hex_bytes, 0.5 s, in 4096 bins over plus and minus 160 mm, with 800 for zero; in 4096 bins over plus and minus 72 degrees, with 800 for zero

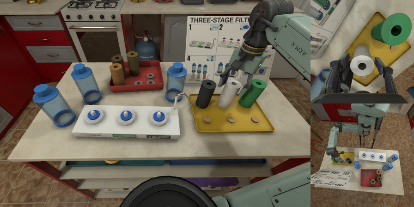R 299 370 419, 0 100 0, 64 0 -77, 68. Base. Head 13 48. Camera 473, 0 74 67, 100 0 0

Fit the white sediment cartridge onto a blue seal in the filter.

800800800800800800A63800800800800800
